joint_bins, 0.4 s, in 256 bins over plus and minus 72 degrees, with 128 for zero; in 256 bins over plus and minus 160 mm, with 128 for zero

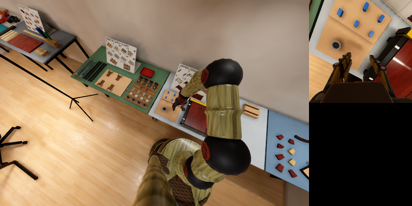R joints -23 22 42 100 -2 15 -9, 454 180 118, 1 -1 -100, 57 -82 1, 64. Torso joints 425. Base. Camera 32 221 1053, 36 18 -92, 44 -90 0

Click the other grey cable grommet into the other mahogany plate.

109 135 127 120 129 131 132 123 128 128 128 128
